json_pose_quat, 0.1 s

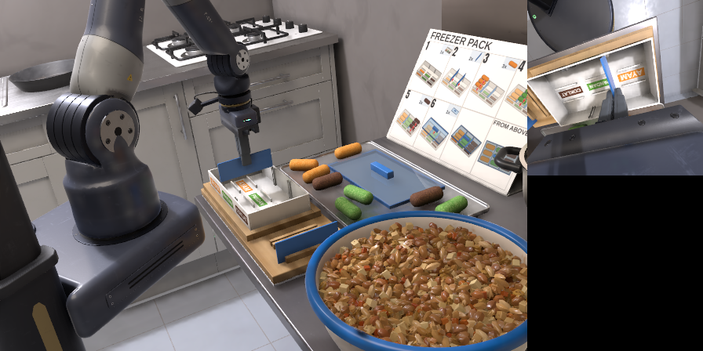R 407 -15 873, 0 0 -100, 55 83 0, 2. Base. Camera -454 -709 1347, 72 55 -43, 54 -83 -14
{"arm": {"position": [0.407, -0.015, 0.873], "rotation": [0.001, -0.288, -0.958, 0.001], "gripper": 0.002}, "base": [0.000, 0.000, 0.000]}

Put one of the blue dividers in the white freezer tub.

{"arm": {"position": [0.408, -0.016, 0.868], "rotation": [0.001, -0.288, -0.958, 0.000], "gripper": 0.000}}
